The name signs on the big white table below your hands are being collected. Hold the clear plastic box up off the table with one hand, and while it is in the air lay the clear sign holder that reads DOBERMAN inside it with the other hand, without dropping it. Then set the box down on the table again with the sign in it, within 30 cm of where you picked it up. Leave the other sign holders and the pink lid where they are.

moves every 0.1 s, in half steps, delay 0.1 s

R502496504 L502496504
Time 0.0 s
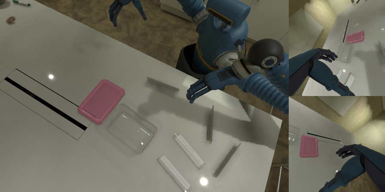C563 R486643418500600500403500475116t515473639i523611642m506611642r489611637e514637540 L562653333500600500597500525116t515527639i523389642m506389642r489389637e684663306

R507504501497498500500t500503501i500496500m500496500r500496500 L494502503499498501500t500497501i500504500m500504500r500504500
R514516497496496499500t500506502i500493500m500493500r500493500 L485510502500494503500t500494502i500507500m500507500r500507500
R521532489491492498500t500509502i500490500m500490500r500490500 L470522503500488506500t500491502i500510500m500510500r500510500
R529544483487486496500t500510501i500490500m500490500r500490500 L456532503502484510500t500490501i500510500m500510500r500510500
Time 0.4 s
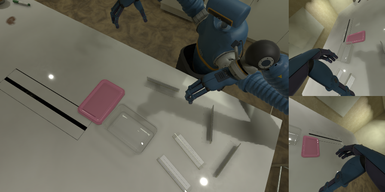C563 R488646417501600498404500473113t515478640i523605642m506605642r489606637e513638541 L559654333499600500596501528112t515522640i523395642m506395642r490394637e683663306

R536550481484482496500t500509503i500490500m500489500r500489500 L448538504502480513500t500491503i500511500m500511500r500511500
R539552478484480496500t500509501i500490500m500489500r500489500 L446536502502480515500t500491501i500510500m500511500r500511500
R542550478484480496500t500511500i500489500m500489500r500489500 L446536502501482517500t500489500i500511500m500511500r500511500
R540550477486480495500t500512500i500489500m500490500r500490500 L448536501499482518500t500488500i500510500m500510500r500510500
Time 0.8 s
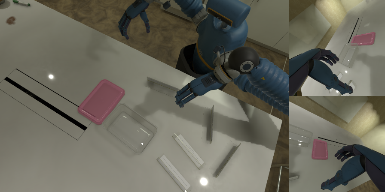C563 R495658412504599488408498461086t515490643i523592642m506591642r490592637e508645545 L547663333490599501591509541086t515509643i523409642m506409642r490408637e682662306

R540550477486478495500t500504500i500489500m500490500r500490500e471542508 L446536502499482518500t500496499i500511500m500510500r500510500
R539552478486478495500t500503500i500490500m500489500r500490500 L443534502501484520500i500511500m500511500r500510500
R539550478486478495500t500504498i500490500m500489500r500489500 L443534502501486520500t500496498i500511500m500511500r500511500
R539550478487478496500t500507499i500490500m500490500r500490500 L445534504500486521500t500493501i500506500m500510500r500510500
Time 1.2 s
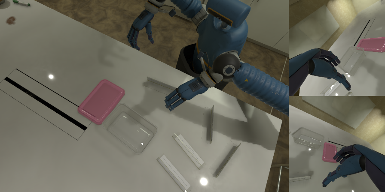C563 R502667406508598480414497449069t515495644i523579642m506579642r490580637e502654547 L536670333478598500584519551068t515504642i523421642m506421642r490420637e679661306

R539550478487478496500t500506501i500495500m500495500r500495500 L446534502500486521500t500491501i500505500m500505500r500505500
R539548478488478495500t500507501i500496500m500497500r500497500 L446534502501488523500t500490501i500504500m500503500r500503500
R539548478488478495500t500509501 L446534502500488524500t500489501
R537550477488478495500i500499500 L449536502500488524500t500495501i500504499m500503499
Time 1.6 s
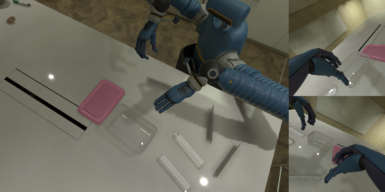C563 R511678401515595473424494436052t515504644i523570642m506570642r490571637e496664547 L523678333464593497575531559048t515493644i523429642m506430642r490429637e674659306

R535552480488478495500t500509501i499494498m500496499e473554491 L451536504500488524500t500485502i499510498m500505499
R535552480488478495500t499500500i500501500m500499500e476552491 L453536503501490523500t499499500i500500501m501500500
R533552482488478495500t500502500i500501500 L456538503501490523500i500497501m500498501
R530554482488478495500t500501500 L458540502500490524500
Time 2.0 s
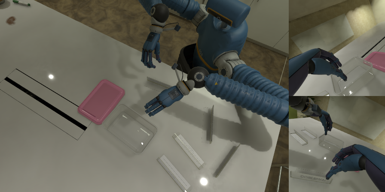C563 R519691395523592468436490424041t515512644i523567642m506568642r490570637e491674546 L510687333448585493562543565034t515482645i523435642m506433642r490430637e668658304

R529554483488478495500m500501500 L460542502500490524500i500498500
R528556485488478495500t500501500 L465544503501490523500
R522554491488480495500 L472542504500490521500
R515548495490486493500 L480540504499492518500
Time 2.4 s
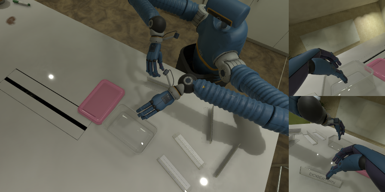C563 R525702391531589466447486416040t515513644i523569642m506569642r490570637e485688544 L501695332436577490551551569040t514486644i523431642m506431642r490430637e659661301

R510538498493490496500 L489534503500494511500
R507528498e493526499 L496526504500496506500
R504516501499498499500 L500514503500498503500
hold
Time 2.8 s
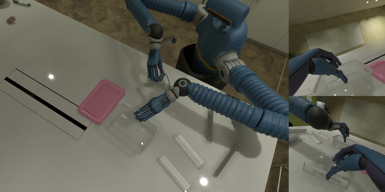C563 R527711389536586464454483413040t515514644i523569642m506569642r490570637e483697544 L498703332430571487542555572040t514486644i523431642m506431642r490430637e653664298

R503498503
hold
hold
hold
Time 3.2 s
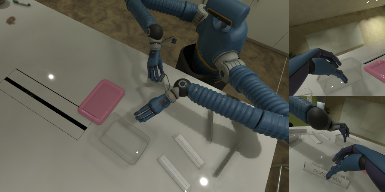C563 R527712389536586464454483413040t515514644i523569642m506569642r490570637e483698544 L498704332430570487542555572040t514486644i523431642m506431642r490430637e653665297

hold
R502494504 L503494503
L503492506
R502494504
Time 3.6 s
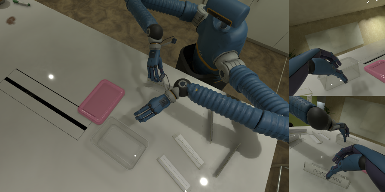C563 R527712389536586464454483413040t515514644i523569642m506569642r490570637e483698544 L498704332430570487542555572040t514486644i523431642m506431642r490430637e653665297

hold
hold
R501508501 L492496485
R500522500t500501500i500499500m500498500r500498500 L477496466
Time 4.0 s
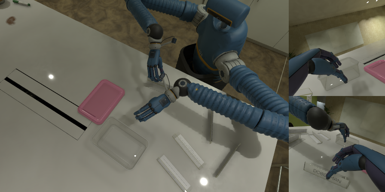C563 R527712389536586464454483413040t515514644i523569642m506569642r490570637e483698544 L498703332430570487542555572040t514486644i523431642m506431642r490430637e653665298

R499536499i500501500m500499500r500497500 L462498444500498500500
R499546501500498500500t500505501i500498500m500499500r500494500 L455502431499496501500t500498500i500502500m500502500r500502500
R500544503t500501500i500499500m500499500r500499500 L459522438499496501500m500501499r500503500
R500536503t500503500i500496500m500495500r500497500 L471544455499494501500t501493501i500504499m500502499r500506500e467514489
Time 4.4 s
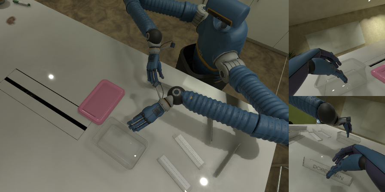C563 R527721389537586465455483412036t515516645i523568642m506568642r490565637e482702544 L489705319430570485541556572038t514485644i523432642m506432642r490431637e650666296

R501526501t500503499i500496500r500495500 L486556477t500498500i500503500m500503500r500502500e470516489
R503516503i500496500m500495500r500495500 L497556494t500496500i500505500m500504501r500504500e477522487
R504508504t500505500i500496500m500496500 L501550501t500497499m500504500r500504500e481524488
Rt500502500i501500500m500499500 L503534503t500496500i500504500m500505500e486516492
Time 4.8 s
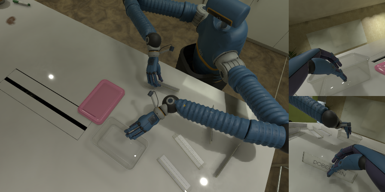C563 R527726389537586464455483412027t515520644i523563642m506562642r490561637e481706545 L486717314430570484539556573029t515481645i523437642m506436642r490436637e645670294

Rt500507500i500497499m500498499 L502516504t500497500m500502499
Rt500501500i500498500m500499500 Lt500492500i500505498m500503499r500501500
Rt500505500m500498500 Lt500499500i501500500m500499500
Rt500501500i500501501m500500501r500499500 Lt500496500i500502499m500501500r500504500
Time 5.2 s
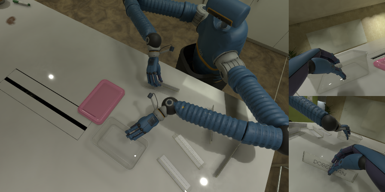C563 R527726389537586464455483412020t515525644i523560642m506560642r490561637e481706545 L486721315430570484539556573018t515474644i523442641m506440641r490439637e644672293

Rt500504499i500498500m500497500r500495500 Lt500500499i500499501m500500501r500501500
Rt500504499i500496500m500495500 Lt500496500i500503501m500504501r500504500
Rt500505500i500495500m500495500r500495500 Lt500495500i500503501m500504501r500505500
Rt499505499i500496500m500495500r500495500 Lt500495500i500505500m500505500
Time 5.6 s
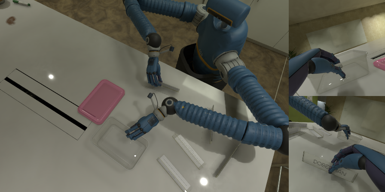C563 R527726389537586464455483412013t515530644i523558642m506557642r490557637e481706545 L486721315430570484539556573016t515472644i523442642m506440642r490441637e644672293

Rt499505499i500495500m500495500r500495500 Li500506500m500506500r500505500
Rt500505499i500495500m500495500r500495500 Lt500497499i500505500m500506499r500505500
Rt500499500i500498500m500499500r500495500 Lt500497499i500505500m500506500r500505500
Rt500506500i499498499m500499499r500499499 Lt500501500i500500499m500505500r500505500
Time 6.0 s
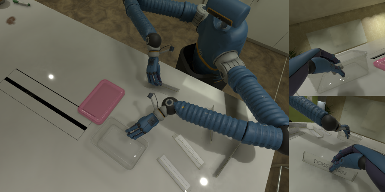C563 R527726389537586464455483412003t515534644i523553643m506551643r490551638e481706545 L486721315430570484539556573005t515468644i523448643m506449642r490450638e644672293

Rt501513499i499495497m500497498r500498499 Lm500505500r500504500
Rt501520498i499493497m500496498r500498499 Lt500496500i499504499m500500499r500504500
Rt501518498r500498499 Lt500487499i498508498m500500498r500501499
Ri498492497m500495498 Lt501480498i498510497m500502498r500502499
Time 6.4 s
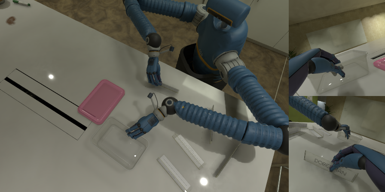C563 R527726389537586464455483412001t515536644i523553642m506551642r489550638e481706545 L486721315430570484539556573004t515469644i523448642m506452643r490453638e644672293

Rr500497499 Lt501480498i498509496
Rr500498499 Lt501482498
Li498510495m500504498r500503498
L503494503500500500500
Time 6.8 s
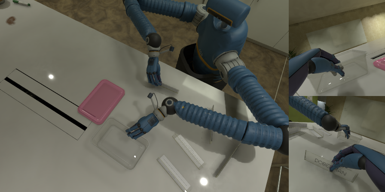C563 R527726389537586464455483412001t515537644i522553642m506551642r489550638e481706545 L486721315430570484539556573001t515466644i523449643m506451642r489453638e644672293

hold
hold
hold
R500474503 L500490503
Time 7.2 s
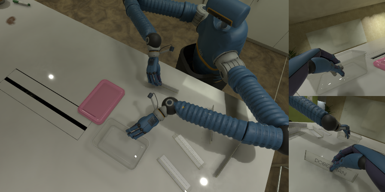C563 R527726389537586464455483412001t515537644i522553642m506551642r489551637e481706545 L486721315431570484539555573001t515466644i523449642m506452641r489454637e644672293

R500446503 L500484503
R503416503499502501500 L503476503
R503396503499504501500e512440490 L503470503
R500386503500512500500e517426491 L503464503
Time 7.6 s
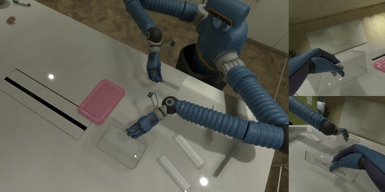C563 R527714389536586464454483413001t515537644i522554642m506551642r489550637e482701544 L486718315431570484539556573001t515466644i523449642m506452641r489453637e644671294

R496386507500520500500e520426493 L503458503i498511496m500502499r500501500
R485386511500528500500e524420500 L502450507
R470398515500532500500e527424506 L503452511
R446410518500534500500e525438514 L504452520499508501500r501503499
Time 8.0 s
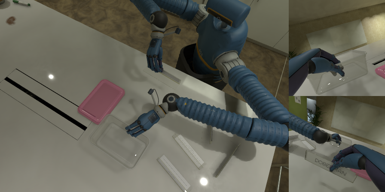C563 R524691389530586459440483421001t515537644i522554642m506551642r489550637e486684544 L486710315431570484539555573001t515466644i523450643m506451642r489453638e646668295

R425430523499534501500e521456519 L504460528499516501500
R410448524499532501500 L504470537500522500500
R402460524500528500500 L506476544500524500500
R398472523500526500500 L508482553500526500500
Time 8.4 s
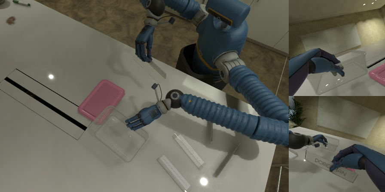C563 R509678393521586453425483436001t515537644i522554642m506551642r489550637e491674549 L487703320429570491546556569001t515466644i523450643m506451642r490454638e649667296

R398476520500524503500 L508486562499526501500
R397480517500522503500e502498504 L507488569499526501500
R396484513500522500500e503494497 L509490573501526501500
R394486509500526500500 L509492573501524501500
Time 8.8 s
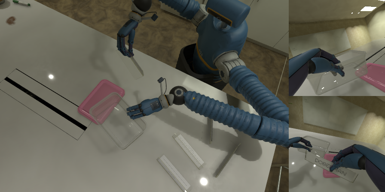C563 R484674397511586450414483451001t515537644i522554642m506551642r489550637e492673552 L488701335429570505559556558001t515466644i523450643m506451642r490454638e652669295

R398488499500528503500 L509494573500524500500e492492503
R408492476500530503500 L508494575500524500500e490488505
R427496452499532501500 L507492572500526500500e489492503
R468504425499528501500 L507496566500526500500e489498500
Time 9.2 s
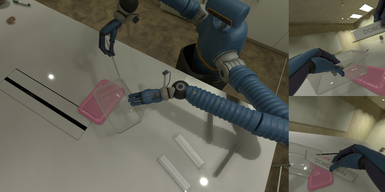C563 R464672395503586449407483467001t515537644i522554642m506551642r489550637e493670548 L489700349431570516568556548001t515466644i523450643m506451642r490454638e652667296

R513508406500520503500 L507496558501526501500e490498499
R544510402500512503500 L506496546500526503500e493502496
R557510408 L504494534499526501500e494504497
R551508430 L502496521500522500500e497504497
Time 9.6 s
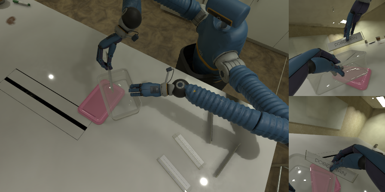C563 R462674377495586450403483482001t515537644i522554642m506551642r489550637e494665529 L490701362435570529575556535001t515466644i523450643m506451642r490454638e651666297

R536506452 L500496511501516501500t502483498i498511494m500502500
R520498478
R510498495 L502494504500504500500
hold
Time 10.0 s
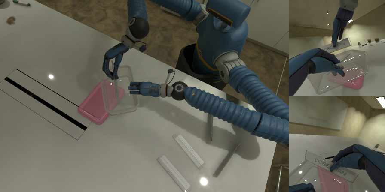C563 R470676365494586450403483482001t515537644i522554642m506551642r489550637e496663518 L490701365439570537579556526001t515466644i524450642m506452642r490453638e651666297

hold
hold
R506508503499498499500
R507522507498496496500
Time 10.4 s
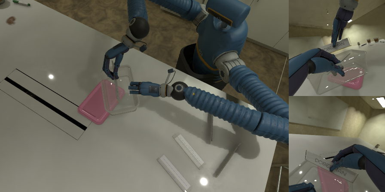C563 R470676365494586449403483482001t515537644i522554642m506551642r489550637e496663518 L491700365439570537579556525001t515466644i524450642m506452642r490454638e651665297

R505538510497496494500 L503496503
R503550508497496494500
R505556507498496496500
R503554506
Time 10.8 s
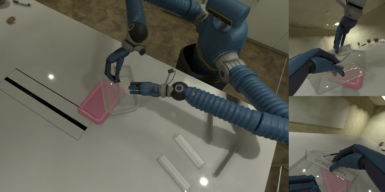C563 R471686366499585448403486479001t515537644i522554642m506551642r489550637e493668521 L491700365439570537579556525001t515466644i524450642m506452642r490453638e651665297

R503552503
R503546503
R503540503
R500532503
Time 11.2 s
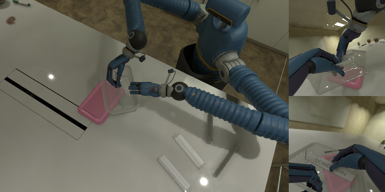C563 R471696366499585448403486479001t515537644i522554642m506551642r489550637e490674522 L491700365439570537579556525001t515466644i524450642m506452642r490453638e651665297

R502526504
R503522503
R503516503
R500510503
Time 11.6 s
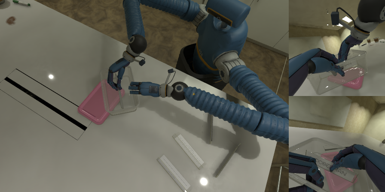C563 R471704366499585448403486479001t515537644i522554642m506551642r489550637e489677522 L491700365439570537579556525001t515466644i524450642m506452642r490453638e651665297

R502502504
hold
hold
hold
hold
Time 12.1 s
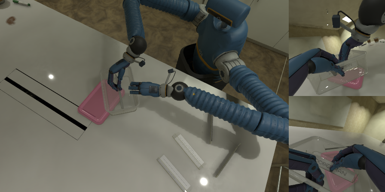C563 R471705366499585448403486479001t515537644i522554642m506551642r489550637e488678522 L491700365439570537579556525001t515466644i524450642m506452642r490453638e651665297

Rt500508499i500496498m500497498r500499500
Rt499500500i500499500m500499500r500499500
Rt500499500i500501500m500501500r500501500
Rm500501500
Rt501500500i500501500m500502500r500502500
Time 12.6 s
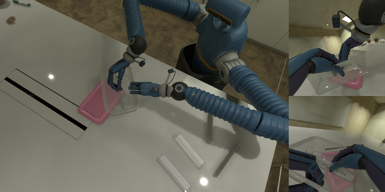C563 R471705366499585448403486479004t515535644i523555643m506552643r489551638e488678522 L491700365439570537579556525001t515466644i524450642m506452642r490453638e651665297

Rt500499501i500501500r500502500
Rt500495501i500505500m500505500r500505500
Rt500491501i500506500r500506500
Rt500493500i500504500
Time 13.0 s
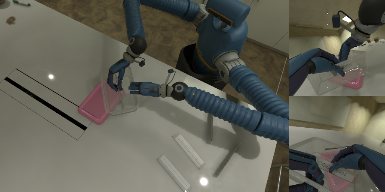C563 R471705366499585448403486479010t515532645i523558642m506556643r489555637e488678522 L491701365439570537579556525001t516466644i524449642m506452642r490454638e651665297

Ri500501500
R500486503t500495500i500502500m500503500r500504500
R500466503t500495500m500504500r500504500
R502438504
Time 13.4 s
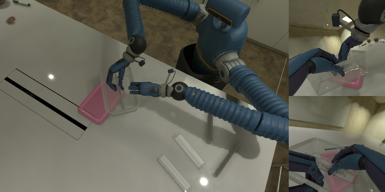C563 R471703366499585448403486479022t515524645i523562643m506559643r489560638e489678522 L491701365439570537579555525001t516466644i524449642m506452642r490454638e651665297

R503414506i500499500
R502400513i500499500 L501496496500498503500
R497398524 L499496480500496503500
R489412544 L498496460499492501500
